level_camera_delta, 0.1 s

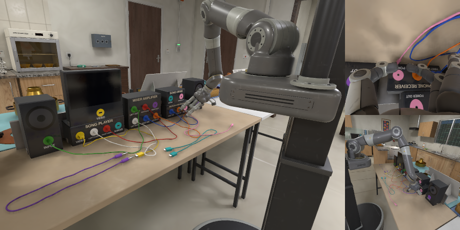R 154 394 1267, -43 87 26, -61 -7 -79, 18, tips 0 -22 157, 30 116 164, 0 19 159, -30 116 165. Base. Camera 437, 1 32 95, 100 -4 0

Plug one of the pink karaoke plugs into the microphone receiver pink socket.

R492497507499495501518t500492501i500508493m500509502r500508493 B500500500
